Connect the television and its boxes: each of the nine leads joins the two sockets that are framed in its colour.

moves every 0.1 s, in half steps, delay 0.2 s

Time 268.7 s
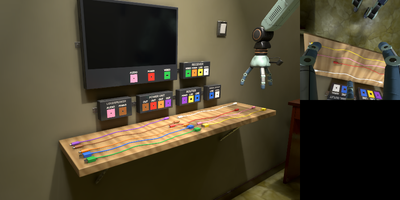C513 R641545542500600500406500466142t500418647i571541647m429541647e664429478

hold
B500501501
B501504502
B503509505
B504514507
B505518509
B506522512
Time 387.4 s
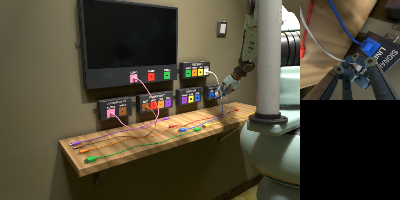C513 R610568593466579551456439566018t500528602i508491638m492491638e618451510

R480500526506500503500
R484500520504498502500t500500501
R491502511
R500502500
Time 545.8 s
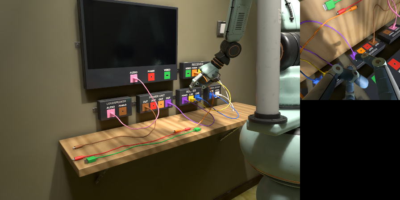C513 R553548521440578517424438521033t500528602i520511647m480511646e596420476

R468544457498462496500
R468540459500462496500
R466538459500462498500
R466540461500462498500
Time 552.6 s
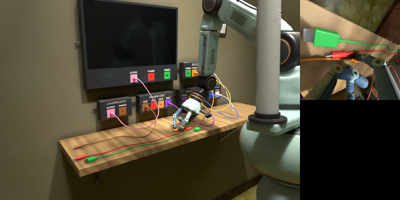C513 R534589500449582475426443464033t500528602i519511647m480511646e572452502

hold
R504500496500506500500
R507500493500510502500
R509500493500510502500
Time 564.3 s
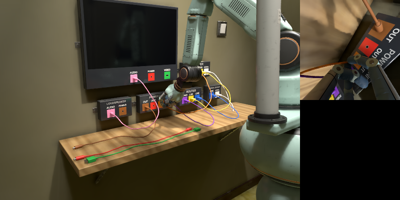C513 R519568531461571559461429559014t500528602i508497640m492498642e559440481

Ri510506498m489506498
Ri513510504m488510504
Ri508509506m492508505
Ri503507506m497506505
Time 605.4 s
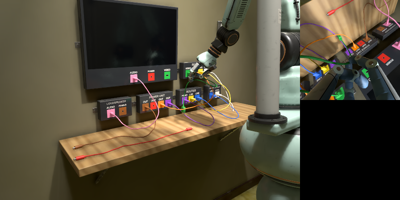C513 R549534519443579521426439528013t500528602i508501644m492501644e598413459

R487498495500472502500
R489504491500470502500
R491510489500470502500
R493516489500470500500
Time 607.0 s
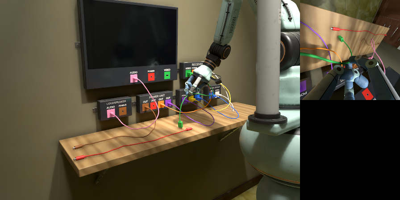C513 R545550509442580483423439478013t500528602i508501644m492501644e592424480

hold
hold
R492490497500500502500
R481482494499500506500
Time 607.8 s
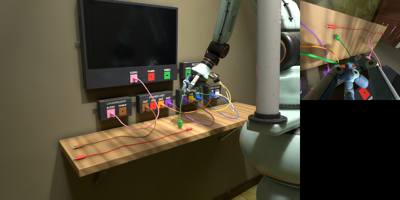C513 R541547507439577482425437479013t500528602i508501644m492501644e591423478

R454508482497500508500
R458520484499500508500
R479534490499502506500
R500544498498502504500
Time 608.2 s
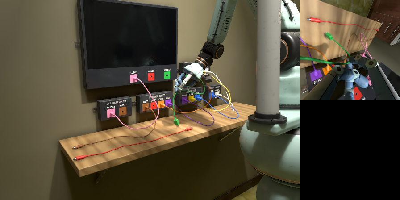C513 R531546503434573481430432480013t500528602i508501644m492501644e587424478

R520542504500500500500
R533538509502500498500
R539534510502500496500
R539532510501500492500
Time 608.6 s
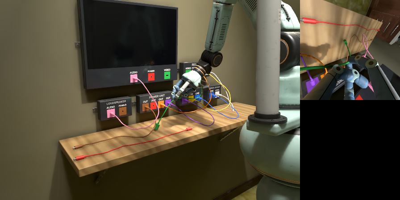C513 R530554502432571480432430481013t500528602i508501644m492501644e584429485

R541532510503500490500
R541532508503500490500
R541532508503500490500
R539530510503500488500
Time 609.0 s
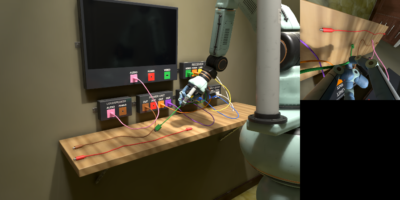C513 R538562505436574481428433480013t500528602i508501644m492501644e586433491

R539532510505500485500
R537530508505500485500
R531526507505500485500
R521518506503500490500
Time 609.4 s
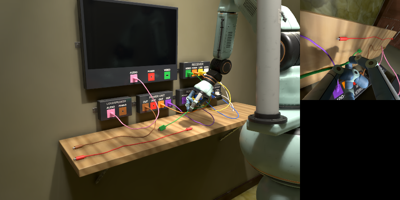C513 R547569507443580483423440478013t500528602i508501644m492501644e588435494

R510510503501500494500
hold
hold
hold
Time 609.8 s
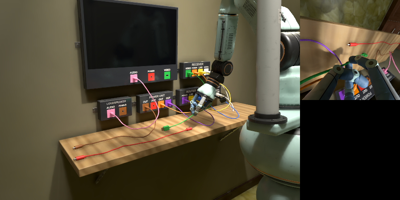C513 R553573508449585485419447477013t500528602i508501644m492501644e589437496

Ri512510502m489510502
hold
Ri513510502m488510502
Ri509506501m491506501
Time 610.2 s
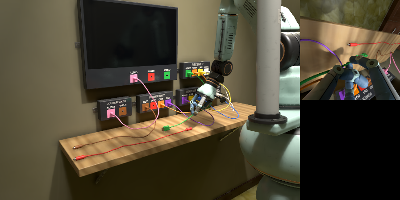C513 R553573508449585485418447477019t500528602i511505645m489505645e588437496

hold
hold
Rm498501500
hold
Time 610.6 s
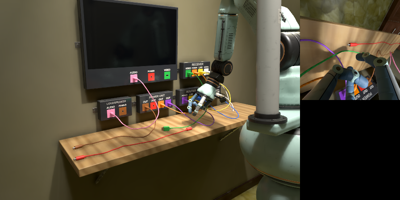C513 R553573508449585485418447477037t500528602i522512646m478512647e588436495

hold
hold
hold
hold
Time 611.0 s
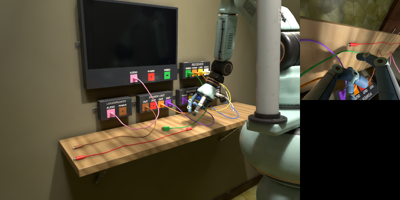C513 R553573508449585485418447477038t500528602i523513646m477513647e588436495

hold
R482494482500500502500
R458490464498502504500
R432504461499502508500
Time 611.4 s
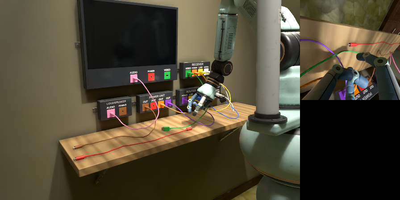C513 R552573508449585485418447477038t500528602i523513646m477513647e588437495

R410520469497504510500
R400532486497504510500
R404536502497504510500
R430542505497504510500
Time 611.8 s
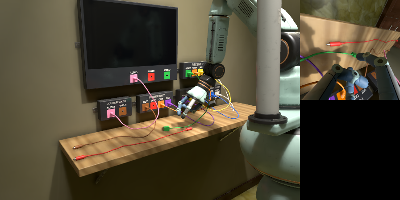C513 R536575500444581485421442480038t500528602i523513646m477513647e579438494

R464542502
R484528500500502504500
hold
hold
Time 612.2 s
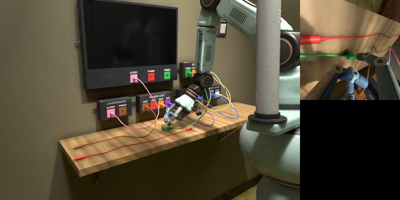C513 R523583501439578485424438482038t500528602i523513646m477513647e568449497

hold
R501504492500504500500
R503510486500510500500
R503516490
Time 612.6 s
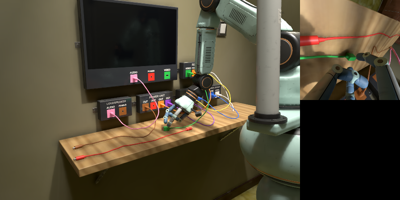C513 R522584501439578486424437483038t500528602i523513646m477513647e568450498

R501520494
R501512494
R501502490
R503496486
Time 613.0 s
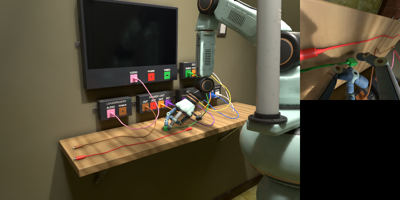C513 R523587499438578488424437486038t500528602i523513646m477513647e566452498

R502494484
R501494486
R500496484
R502498484
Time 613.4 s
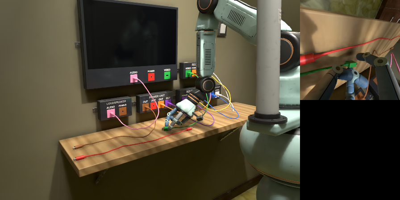C513 R523586496438578488424437486038t500528602i523513646m477513647e565452498

R503500486
R502502484
R502502484
R501502490
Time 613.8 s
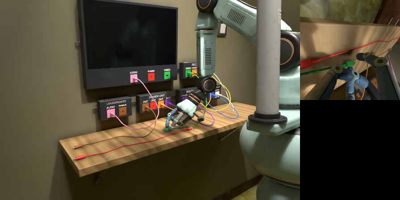C513 R524586492438578488424437486038t500528602i523513646m477513647e565451497

R500500496
R500492502
R499484510
R498486520
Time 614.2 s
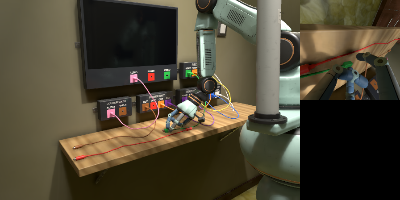C513 R524586490438578488424437486038t500528602i523513646m477513647e564451496

R498492524
R498496516
R499498506
hold
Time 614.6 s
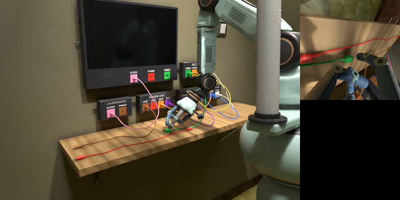C513 R523584495438578488424437486038t500528602i523513646m477513647e566449496

hold
hold
R500504502500496500500
R500508504500494500500
R501510508500492500500
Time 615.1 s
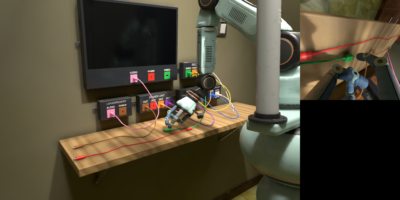C513 R523584495438578488424437486038t500528602i523513646m477513647e566449496

R501508508500490500500
R501510506500492500500
R500510504500496500500
R500510502
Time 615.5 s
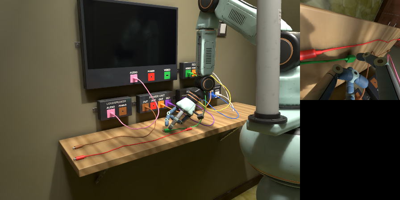C513 R524586496439578484425437481038t500528602i523513646m477513647e567451498

R500510500
R500510500
R500510500
R500510500
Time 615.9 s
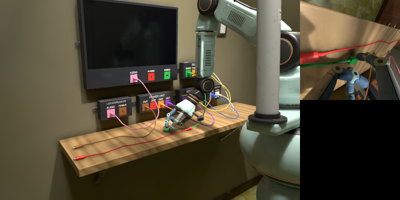C513 R524588496439578483425437480038t500528602i523513646m477513647e566453499

R500512500
R500512500
R500500500
Ri500499501
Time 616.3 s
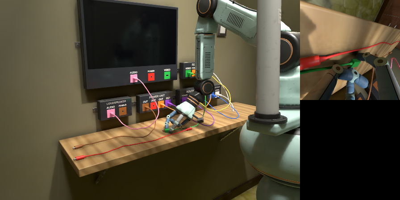C513 R524590497439578483425437480038t500528602i523513646m477514646e565455500

Rm500498501
Rm500499500
hold
hold
Ri500500499
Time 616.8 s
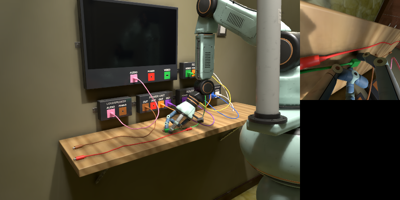C513 R524590497439578483425437480038t500528602i523513647m477513647e565455500

R500498500m501499500
Ri500500498
R500498500i500500499
Ri500500501
Ri500500501m500501500
hold
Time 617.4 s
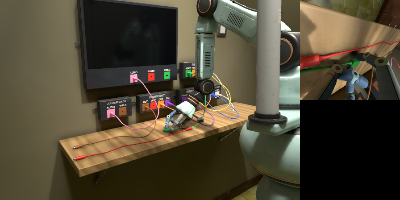C513 R524589496439578483425437480038t500528602i523513646m478513647e566455500

Ri497498500m503499500
Ri486492498m514491498
Ri484491496m516490496
Ri483490495m517490494
Ri481490491m519488490
Ri481491490m520489489
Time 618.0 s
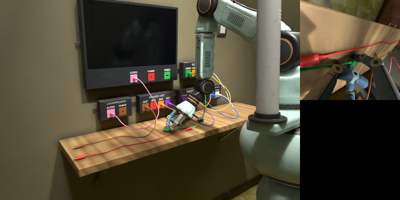C513 R523589497439578483425437480027t500528602i516508646m484509647e566455500

hold
Rm519492489
hold
Rm519492490
Ri481493490
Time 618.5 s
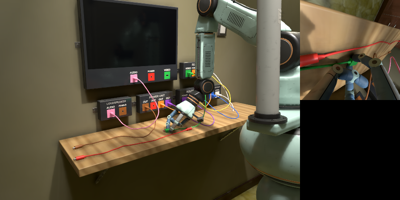C513 R523589496439577483425437480025t500528602i515506646m485507647e566454500

hold
hold
R502480502500504498500
R500452504500510498500
R499438508500520500500
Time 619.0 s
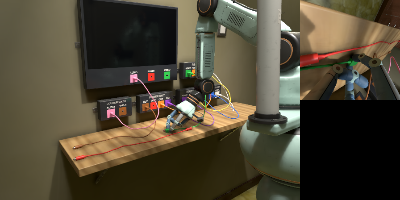C513 R524588496439578483425437480024t500528602i515505646m485505646e566454500

R499438512500530500500
R497444514500536500500
R498454516500536500500
R498460516500534500500
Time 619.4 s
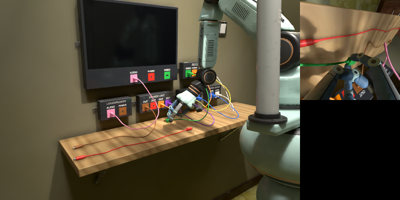C513 R523575499437578495423437494023t500528602i515502646m485502646e569443493

R496462519500534500500
R496462522500536500500
R494460525502536502500
R495456531502534502500
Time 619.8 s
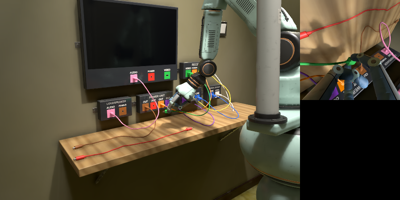C513 R523567503438578511424437515023t500528602i515502646m485502646e571434484

R495452535500534502500
R498444538500536502500
R504438540502536502500
R514434539502536502500
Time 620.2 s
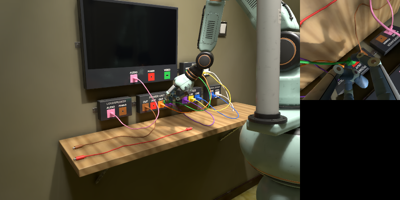C513 R522556511442577528431436534023t500528602i515502646m485502646e574427475

R523434534502536502500
R531438527502534502500
R535444527502534500500
R528450537502534500500
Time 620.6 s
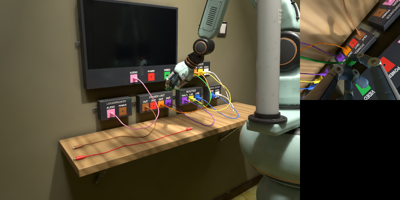C513 R526542519451575543444434550023t500528602i515502646m485502646e582418464

R517454549502530500500
R497474551502520500500
R484490544
R487498527500504500500
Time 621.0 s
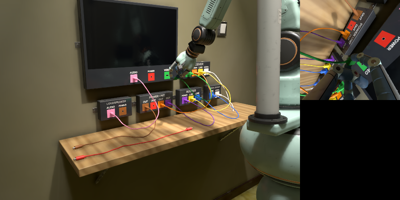C513 R531531528461575554457433561023t500528602i515502646m485502646e588414457

hold
hold
hold
hold
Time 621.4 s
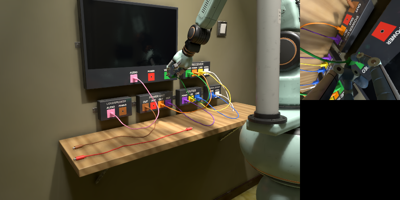C513 R529531533463575555459433562023t500528602i515502646m485502646e587415459

hold
hold
hold
hold
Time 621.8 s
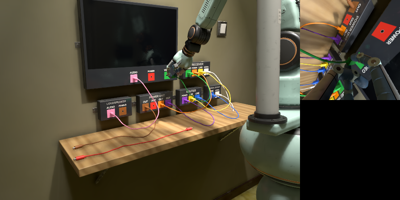C513 R529531533463575555459433562023t500528602i515502646m485502646e587415459

hold
hold
hold
R496498504500500502500
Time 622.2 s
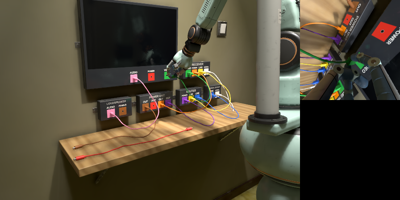C513 R529531533463575555459433562023t500528602i515502646m485502646e587415459

R493498509500500504500
R491498513500502504500
R493498513500502504500
R495498509
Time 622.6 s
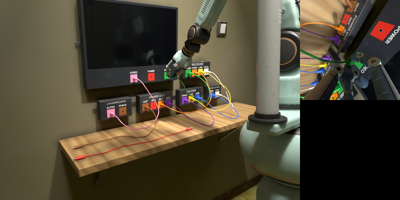C513 R528531534462574556460432562023t500528602i515502646m485502646e586415460

R495498507500500502500
R495498507
R495500509
R495500509
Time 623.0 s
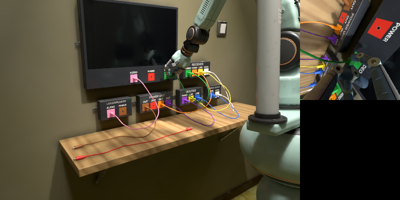C513 R527530536461573556462432562023t500528602i515501645m485502646e586416461

R493500509
R493502511
R493502511
R493502509
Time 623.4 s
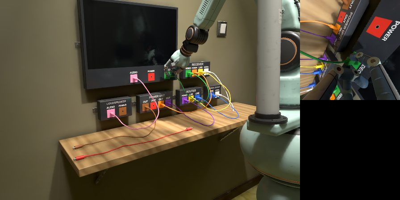C513 R526530537461573556462432562023t500528602i515498644m484499645e585416461

hold
hold
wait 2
R498502502
R502502498
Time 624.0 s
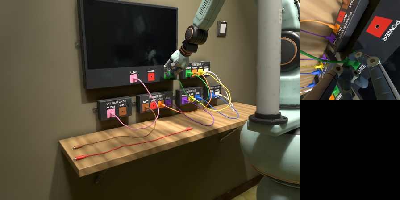C513 R526530538461573556461432562023t500528602i515497644m485497644e585416462

R503502494
R505502489
R505502491
hold
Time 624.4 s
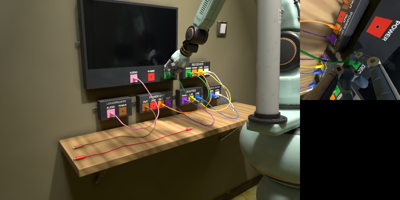C513 R526530537461573556462432562023t500528602i515499645m485499645e585416461

hold
hold
hold
R502498496
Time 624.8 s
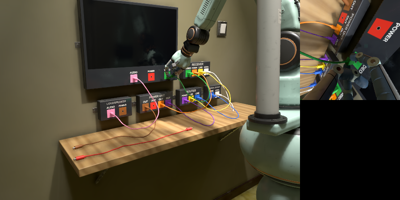C513 R527530536461573556462432562023t500528602i515499645m485500645e586416461

R505498493
R504500496
hold
hold
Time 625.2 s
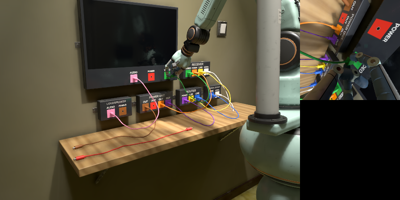C513 R527530535461573556462432562023t500528602i515499645m485500645e586416460

hold
R500498502502502498500
R498496504
R495496507
